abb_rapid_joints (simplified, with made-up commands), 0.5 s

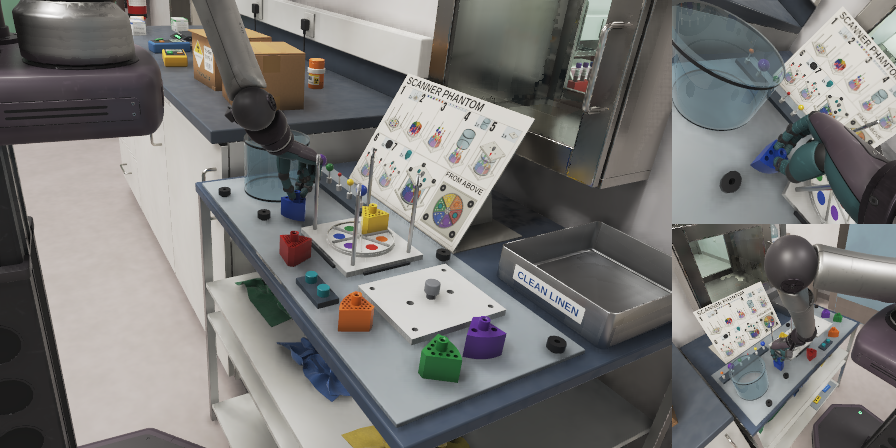R joints -56 76 -29 116 -8 -46 43, 442 195 851, 5 3 -100, 93 37 6, 8, tips 15 35 124, 24 57 125, 6 58 125, -10 40 63, -21 39 57. Torso joints 856. Base. Camera 48 -814 1317, 39 81 -44, 91 -41 6
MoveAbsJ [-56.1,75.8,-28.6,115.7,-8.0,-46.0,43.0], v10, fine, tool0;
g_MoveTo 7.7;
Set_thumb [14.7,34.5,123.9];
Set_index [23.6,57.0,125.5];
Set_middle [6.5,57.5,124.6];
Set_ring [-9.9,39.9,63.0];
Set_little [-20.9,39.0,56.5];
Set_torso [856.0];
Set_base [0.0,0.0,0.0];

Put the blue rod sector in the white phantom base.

MoveAbsJ [-61.9,55.8,-33.5,125.1,-6.4,-30.4,45.5], v200, fine, tool0;
g_MoveTo 0.0;
Set_thumb [16.0,43.8,121.3];
Set_index [22.5,50.5,123.6];
Set_middle [6.3,53.3,123.0];
Set_ring [-9.8,40.9,58.0];
Set_little [-20.6,39.7,52.7];
